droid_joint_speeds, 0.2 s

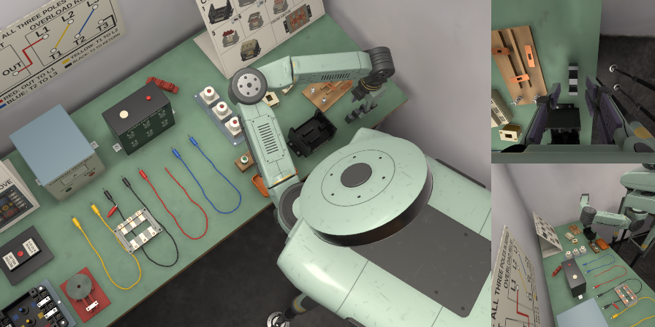R joints 27 107 87 112 73 86 -28, 264 -450 88, 0 0 -100, -93 36 0, 44. Torso joints 618. Base. Camera 180 390 1623, 17 -30 -94, -84 -54 2

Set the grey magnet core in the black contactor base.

[0.02, -0.12, 0.19, 0.07, 0.18, -0.14, -0.05, 0.64, 0.000, 0.000, 0.000, 0.00]
